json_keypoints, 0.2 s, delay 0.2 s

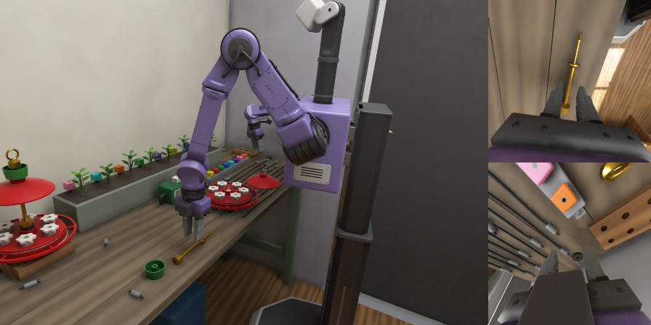R 391 -560 877, -18 -18 -97, 74 -68 -1, 47. L 355 331 860, 0 0 -100, -98 20 0, 28. Base. Camera -5 1071 1381, 26 -91 -33, -95 -30 5
{"right": {"points": [412.4, -537.7, 992.8, 366.6, -537.0, 876.9, 415.8, -582.4, 876.6]}, "left": {"points": [354.6, 331.2, 980.4, 331.4, 335.9, 860.4, 378.2, 326.5, 860.4]}, "base": [0.0, 0.0, 0.000]}

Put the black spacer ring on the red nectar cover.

{"right": {"points": [368.3, -612.7, 977.3, 318.8, -605.5, 863.1, 356.5, -660.9, 863.0]}, "left": {"points": [354.4, 331.3, 980.4, 331.3, 336.0, 860.3, 378.1, 326.6, 860.4]}}
